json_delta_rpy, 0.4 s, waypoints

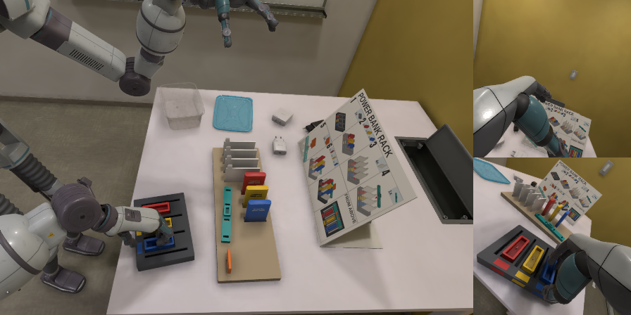R 593 -169 76, 2 -3 -100, 90 45 0, 50, tips 22 23 153, 34 94 154, 9 94 154. L 751 287 495, 64 -55 -53, -73 -64 -22, 119, tips 21 14 152, 30 -130 154, 6 -130 154. Base. Camera 845 -520 876, -7 67 -74, 97 20 10

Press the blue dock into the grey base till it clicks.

{"right": {"position": {"x": -0.8, "y": 0.1, "z": -27.4}, "rotation": {"roll": -0.2, "pitch": 0.0, "yaw": -0.1}, "thumb": {"thumb_x": 0.0, "thumb_y": 0.0, "thumb_z": -0.1}, "index": {"index_x": 0.0, "index_y": -0.9, "index_z": 0.0}, "middle": {"middle_x": 0.0, "middle_y": -0.8, "middle_z": 0.0}}, "left": {"position": {"x": 0.4, "y": 0.8, "z": -1.7}, "rotation": {"roll": 0.0, "pitch": 0.1, "yaw": 0.0}}, "base": {"forward": 0.1, "left": 0.1, "turn_left": 0.0}}
